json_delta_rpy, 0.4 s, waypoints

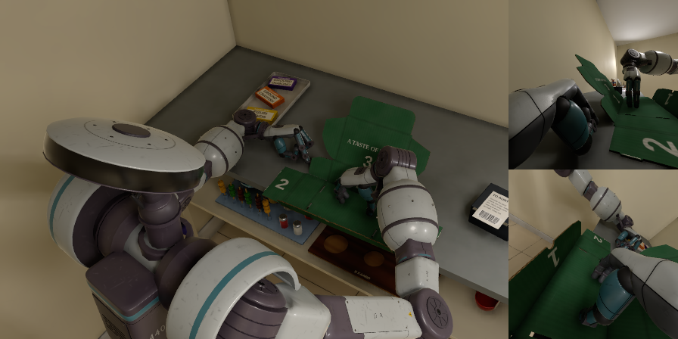R 648 40 882, 0 1 -100, -5 100 1, 75, tips 25 10 153, 30 105 155, 6 105 154. L 714 292 877, -8 -77 -64, -60 55 -58, 0, tips 30 -55 100, 26 -60 154, 9 -54 93. Base. Camera -254 -645 2215, 44 55 -71, 67 -73 -15

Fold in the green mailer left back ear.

{"right": {"position": {"x": -0.7, "y": -0.8, "z": -13.8}, "rotation": {"roll": 1.0, "pitch": -1.2, "yaw": 0.2}, "grip": 0.61, "thumb": {"thumb_x": -3.3, "thumb_y": 1.8, "thumb_z": 0.2}, "index": {"index_x": 0.2, "index_y": 0.6, "index_z": 0.1}, "middle": {"middle_x": -0.2, "middle_y": 0.3, "middle_z": 0.2}}, "left": {"position": {"x": -5.3, "y": -45.8, "z": 5.0}, "rotation": {"roll": 1.4, "pitch": -5.0, "yaw": -0.9}, "thumb": {"thumb_x": -0.3, "thumb_y": 0.0, "thumb_z": 0.3}, "index": {"index_x": 0.4, "index_y": -0.3, "index_z": 0.3}, "middle": {"middle_x": 0.3, "middle_y": 0.1, "middle_z": 0.7}}, "base": {"forward": -0.1, "left": 0.3, "turn_left": 0.0}}
